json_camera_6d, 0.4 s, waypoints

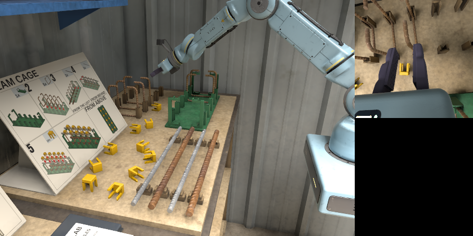R -90 -191 1227, -78 44 44, 26 -41 87, 24. Base. Camera 468, 0 -92 -39
{"arm": {"position": [-0.090, -0.191, 1.227], "rotation": [-0.563, -0.799, -0.210, 0.260, -0.413, 0.873], "gripper": 0.024}, "base": [0.000, 0.000, 0.000]}

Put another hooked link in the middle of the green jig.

{"arm": {"position": [-0.134, -0.166, 1.243], "rotation": [-0.562, -0.798, -0.216, 0.261, -0.420, 0.869], "gripper": 0.024}, "base": [0.000, 0.000, 0.000]}
